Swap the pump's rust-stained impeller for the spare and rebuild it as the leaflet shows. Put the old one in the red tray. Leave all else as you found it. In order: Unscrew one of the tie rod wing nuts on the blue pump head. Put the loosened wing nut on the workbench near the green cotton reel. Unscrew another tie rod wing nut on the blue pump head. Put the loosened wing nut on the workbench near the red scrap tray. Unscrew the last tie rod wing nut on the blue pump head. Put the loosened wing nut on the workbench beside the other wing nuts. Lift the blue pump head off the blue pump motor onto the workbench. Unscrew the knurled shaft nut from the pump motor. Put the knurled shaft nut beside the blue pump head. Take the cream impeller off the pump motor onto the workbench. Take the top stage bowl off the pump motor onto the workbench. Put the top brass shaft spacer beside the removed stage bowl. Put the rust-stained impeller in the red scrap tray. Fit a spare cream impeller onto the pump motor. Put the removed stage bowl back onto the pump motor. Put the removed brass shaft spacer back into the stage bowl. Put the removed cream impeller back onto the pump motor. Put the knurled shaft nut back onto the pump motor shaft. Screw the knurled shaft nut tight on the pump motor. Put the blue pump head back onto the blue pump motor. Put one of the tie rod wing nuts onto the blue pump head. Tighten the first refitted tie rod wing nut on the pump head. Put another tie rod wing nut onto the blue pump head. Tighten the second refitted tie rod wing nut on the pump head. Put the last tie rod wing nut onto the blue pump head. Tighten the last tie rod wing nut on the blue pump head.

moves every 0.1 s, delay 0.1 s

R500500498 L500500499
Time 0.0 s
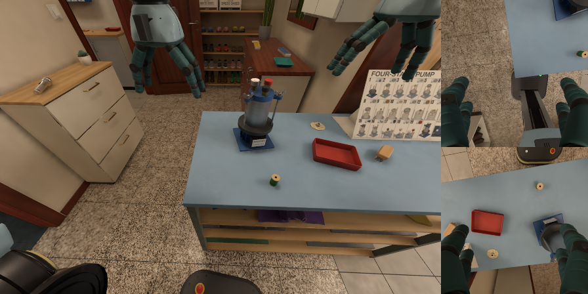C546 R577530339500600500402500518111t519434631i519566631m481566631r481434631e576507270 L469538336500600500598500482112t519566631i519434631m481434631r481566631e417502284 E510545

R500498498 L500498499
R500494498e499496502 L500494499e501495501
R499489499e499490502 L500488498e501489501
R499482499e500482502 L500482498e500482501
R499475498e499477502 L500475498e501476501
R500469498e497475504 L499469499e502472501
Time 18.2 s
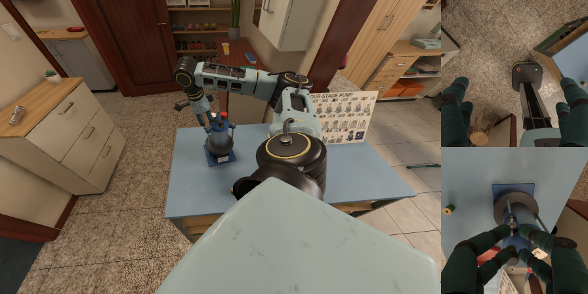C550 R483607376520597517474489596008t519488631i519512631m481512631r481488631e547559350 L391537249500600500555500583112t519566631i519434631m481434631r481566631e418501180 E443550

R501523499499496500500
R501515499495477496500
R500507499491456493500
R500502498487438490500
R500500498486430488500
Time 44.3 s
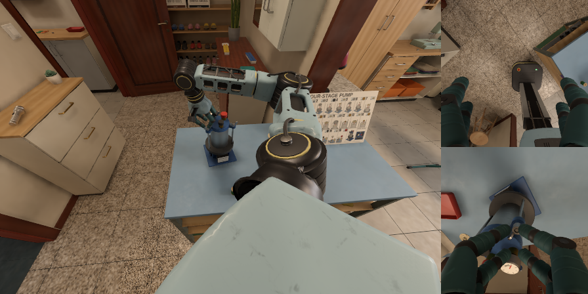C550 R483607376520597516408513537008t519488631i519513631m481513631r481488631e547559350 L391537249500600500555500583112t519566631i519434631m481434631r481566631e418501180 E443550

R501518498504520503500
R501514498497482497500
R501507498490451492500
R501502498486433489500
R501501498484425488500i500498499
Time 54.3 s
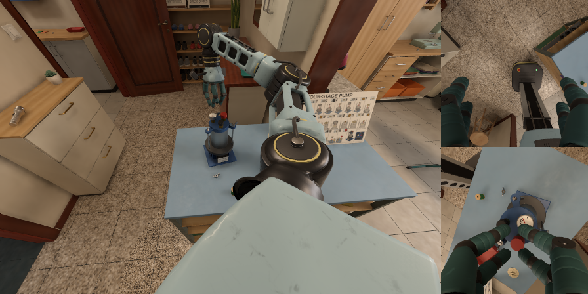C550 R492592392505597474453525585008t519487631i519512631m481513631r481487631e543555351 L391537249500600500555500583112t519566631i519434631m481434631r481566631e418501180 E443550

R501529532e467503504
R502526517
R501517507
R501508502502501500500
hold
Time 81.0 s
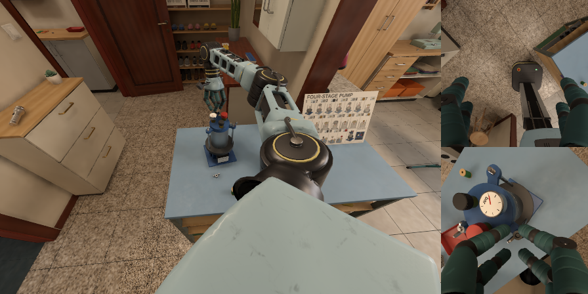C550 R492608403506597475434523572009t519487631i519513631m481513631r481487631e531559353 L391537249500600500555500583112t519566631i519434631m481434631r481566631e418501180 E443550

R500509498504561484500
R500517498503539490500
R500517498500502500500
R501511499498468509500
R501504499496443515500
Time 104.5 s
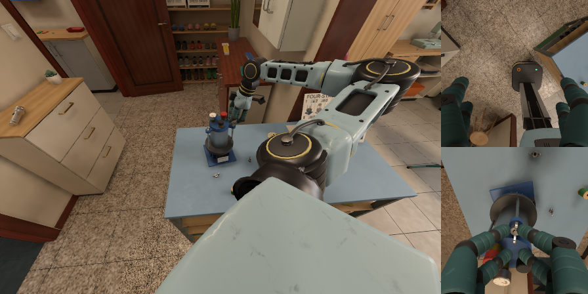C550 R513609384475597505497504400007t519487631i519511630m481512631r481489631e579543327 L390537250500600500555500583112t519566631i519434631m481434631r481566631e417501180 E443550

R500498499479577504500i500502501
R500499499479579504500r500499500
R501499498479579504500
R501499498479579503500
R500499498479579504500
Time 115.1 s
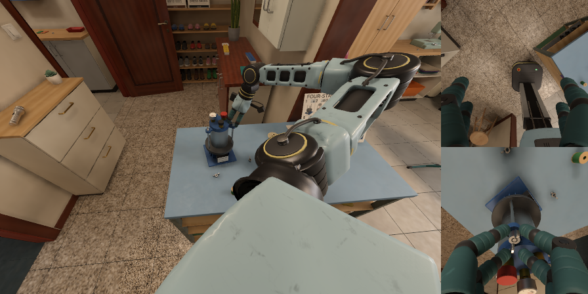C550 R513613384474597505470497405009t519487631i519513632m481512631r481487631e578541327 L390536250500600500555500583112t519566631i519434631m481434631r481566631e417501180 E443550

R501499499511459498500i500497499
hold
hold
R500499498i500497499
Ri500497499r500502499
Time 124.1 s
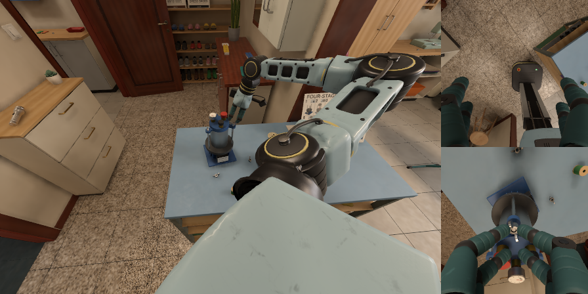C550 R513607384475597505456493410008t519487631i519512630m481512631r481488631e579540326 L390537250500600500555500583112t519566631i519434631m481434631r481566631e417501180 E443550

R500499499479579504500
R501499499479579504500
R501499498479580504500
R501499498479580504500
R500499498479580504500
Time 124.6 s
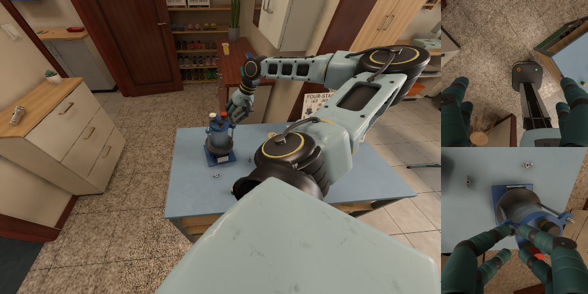C550 R513607384474597505404475488008t519487631i519512631m481512631r481488631e578537326 L390537250500600500555500583112t519566631i519434631m481434631r481566631e417501180 E443550

R500499499479579504500
R500499499479579504500
R500499499479579504500
R500501498480575503500
R501510498484560503500
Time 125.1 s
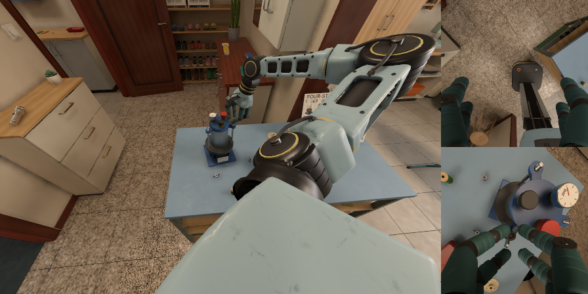C550 R513608384475597505456484589008t519487631i519512631m481512631r481488631e576533326 L390537250500600500555500583112t519566631i519434631m481434631r481566631e417501180 E443550

R501517498
R501517498501498500500
R500510499510464498500
R500504499516441497500
R500500498519430497500
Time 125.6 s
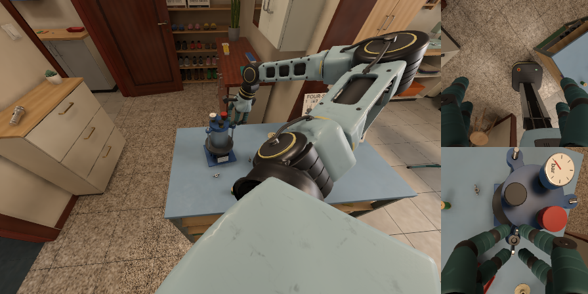C550 R513612384475597505464486592009t519487631i519513631m481512631r481487631e575533327 L390537250500600500555500583112t519566631i519434631m481434631r481566631e417501180 E443550

R500500498519427497500
R500500498520425496500
R500499499520425496500
R500499499520425496500
R500499499520425496500
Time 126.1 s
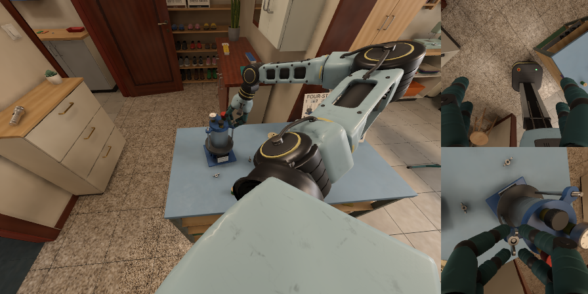C550 R513613384474597505404474505009t519487631i519513631m481512631r481487631e577537327 L390537250500600500555500583112t519566631i519434631m481434631r481566631e417501180 E443550

R501499498520425496500
R500499498520425497500
R500499498517431495500
R499500499509452490500
R498500499502476484500
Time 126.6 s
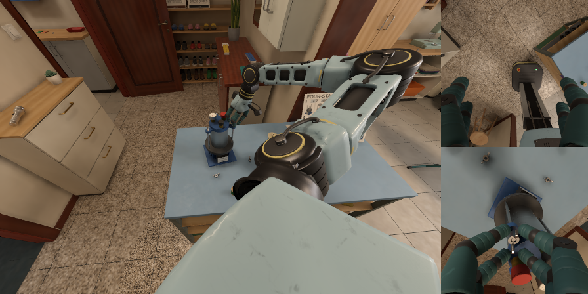C550 R513613384476597504440489420009t519487631i519513631m481512631r481487631e577539328 L390537250500600500555500583112t519566631i519434631m481434631r481566631e417501180 E443550

R497499499498494479500
R497499499497503479500t500505500i500496500m500494500r500505500
R498499500498505485500
Rt500505500i500496500m500494500r500505500
R501499499499502496500t500505500i500496500m500497500r500502500
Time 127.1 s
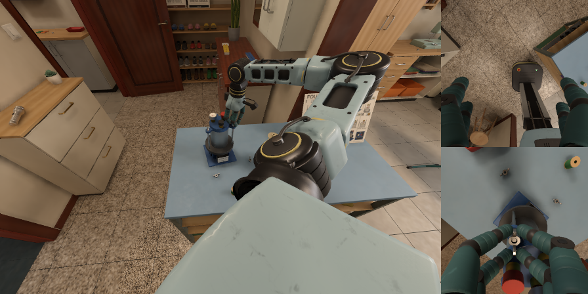C550 R513613384498600501442500419002t519492631i519510631m481508632r481491631e571543335 L391537249500600500555500583112t519566631i519434631m481434631r481566631e418501180 E443550

Rt500503499i500497499m500495498r500503499
Rt500505497i500492496m500490495r500509496
R500500498500500500500t500508495i500486493m500485492r500515493
Rt500509495i500486493m500485492r500515492
R501499498m500486493
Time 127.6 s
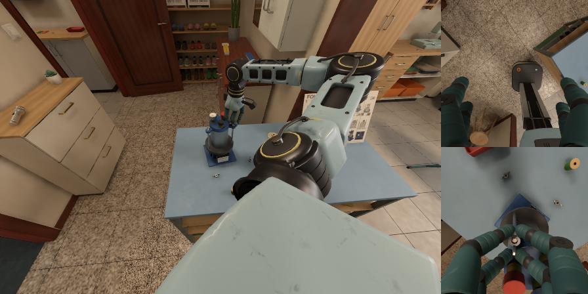C550 R513613384500600500441500419000t519493631i519508630m481507631r481492631e570543336 L391537250500600500555500583112t519566631i519434631m481434631r481566631e418501180 E443550

R501497498r500514493
R501495498
hold
hold
hold
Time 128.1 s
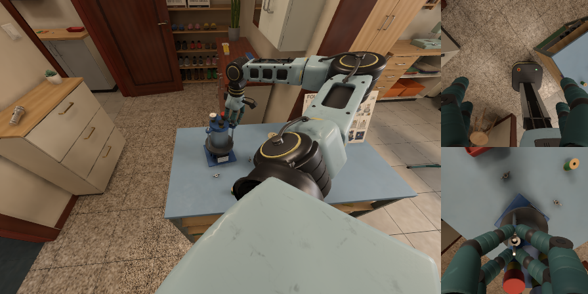C550 R513612384500600500441500419000t519493630i519508630m481507631r481492631e571543335 L391537249500600500555500583112t519566631i519434631m481434631r481566631e418501180 E443550

hold
R501492498
R502486496
R508483484
R516486470e518486478
R523503457e524482469
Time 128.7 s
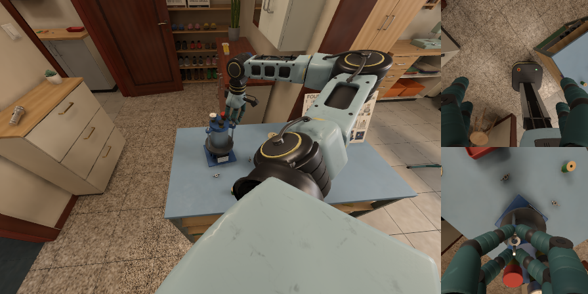C550 R514609382500600500441500419000t519493630i519508630m481507631r481492631e572542334 L391537249500600500555500583112t519566631i519434631m481434631r481566631e418501180 E443550

R527522451
R526545453
R522561459
R517573468
R513578476
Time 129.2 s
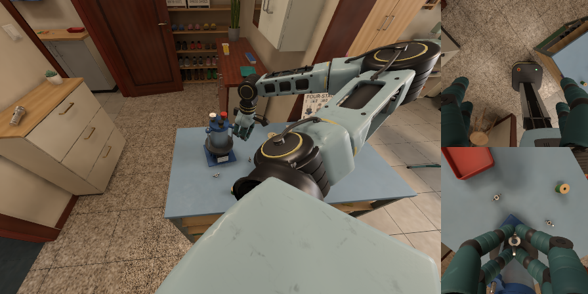C550 R523622366500600501441501419000t519493630i519508630m481507631r481492631e579535324 L390537250500600500555500583112t519566631i519434631m481434631r481566631e417501181 E443550

R509581482
R507581487
R505579490
R503573493
R502562496
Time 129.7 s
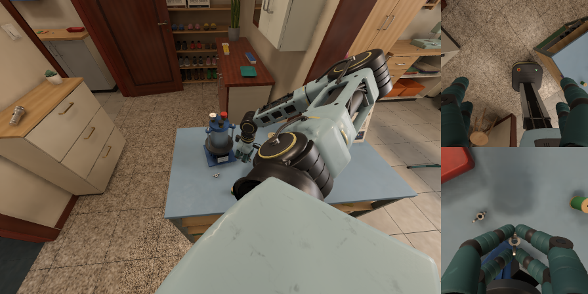C550 R526656360500600499441499419000t519493630i519508630m481507631r481492631e571545335 L390537250500600500555500583112t519566631i519434631m481434631r481566631e417501180 E443550

R501549497
R501534499
R500522499
R500512499
R500506499
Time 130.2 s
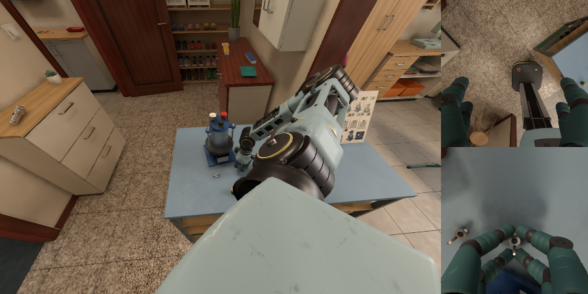C550 R526670360500600500441499419000t519493630i519508630m481507631r481492631e566552340 L390537249500600500555500583112t519566631i519434631m481434631r481566631e418501180 E443550

hold
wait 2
Rt500507497i500486493
hold
hold
R500500500
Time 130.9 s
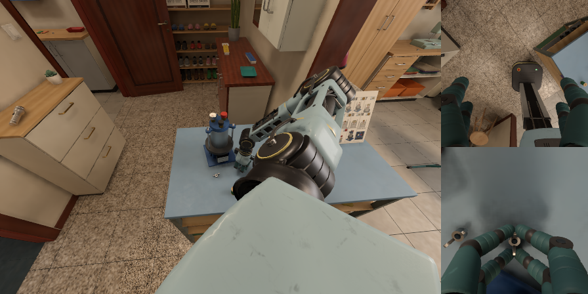C550 R526671360500600500441500419000t519493631i519508630m481507631r481492631e565553341 L390537250500600500555500583112t519566631i519434631m481434631r481566631e417501180 E443550

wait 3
Rt500506497i500490495m500489495r500511495
Rt500502499i500497498m500496498r500504498
Rt500499500i500501500m500501500r500499500
Rt500497500i500503500m500503500r500497500
Rt500495500i500504500m500504500r500495500
hold
Rt500497500i500501500m500504500r500498500
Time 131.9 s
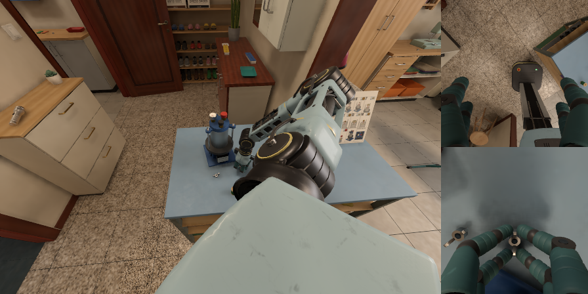C550 R526671360500600500441500419005t519490631i519511630m481510631r481489631e565553341 L390537250500600500555500583112t519566631i519434631m481434631r481566631e417501180 E443550

Ri500501500
R500497498t500499500i500501501
R500488498
R500476499500502500500
R501462499500511500500r500499500e518479485
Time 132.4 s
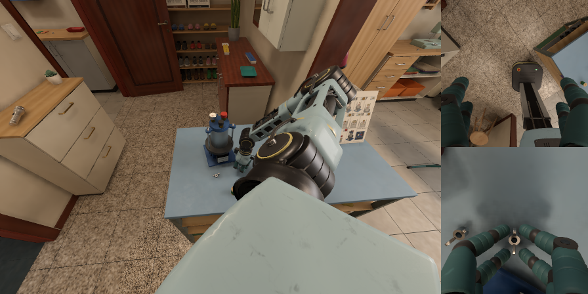C550 R526670360500600500441500419011t519487631i519514631m481514631r481487631e566553341 L390537250500600500555500583112t519566631i519434631m481434631r481566631e418501180 E443550

R500452499500522500500t500493500i500506500m500506500r500493500
R500446498500532500500t500481500i500518500m500518500r500482500
R500444498500537500500t500471500i500529500m500529500r500471500
R500443498500540500500t500465500i500536500m500536500r500464500
R500443499499541500500t500474500i500528499m500529499r500472500
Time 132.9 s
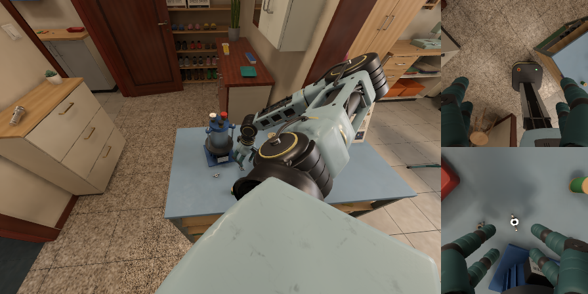C550 R526651360500600501418500443054t519463631i519534632m481534632r481466632e573544334 L390537250500600500555500583112t519566631i519434631m481434631r481566631e417501180 E443550

R499442499499541500500
R499442500499541500500m500508499
R498442501499541500500e514487476
R496443502500541500500e512491479
R494443504500541500500i500501500
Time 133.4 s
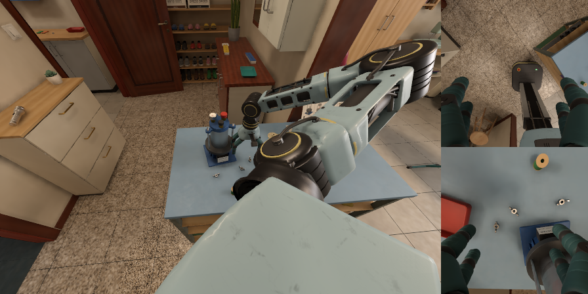C550 R525629361500600500400500494097t519443631i519556631m481557631r481444631e579535324 L390537250500600500555500583112t519566631i519434631m481434631r481566631e417501180 E443550

R491444507500541500500
R487446511499541501500
R483448515499541501500
R477453519499541500500
R472457523500541500500
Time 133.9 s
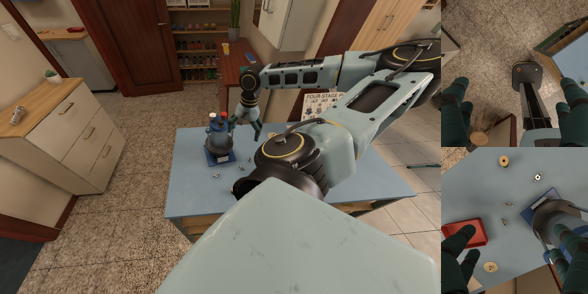C550 R521608365500600500412500547097t519443631i519557631m481557631r481444631e581534320 L390537250500600500555500583112t519566631i519434631m481434631r481566631e417501181 E443550

R467464528500541500500
R464470531500542500500
R461478534500542500500
R460485535500540501500
R460496534501533501500
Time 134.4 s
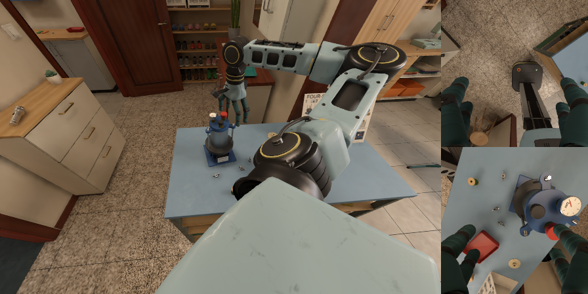C550 R508595377501600499450501587098t519443631i519557631m481557631r481444631e573538332 L390537250500600500555500583112t519566631i519434631m481434631r481566631e417501180 E443550

R463506530501525501500
R473517522501515500500
R483522513
R492519505
hold
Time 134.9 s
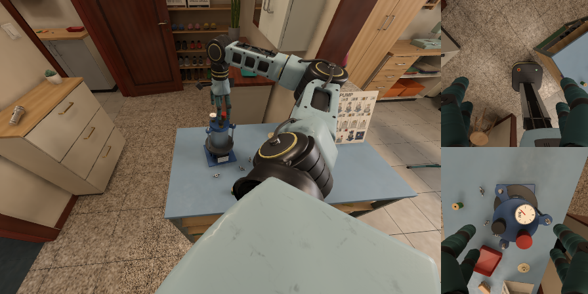C550 R497600387500600499475501597098t519443631i519557631m481557631r481444631e560551344 L391537249500600500555500583112t519566631i519434631m481434631r481566631e418501180 E443550

hold
hold
hold
R500513498
R500526498
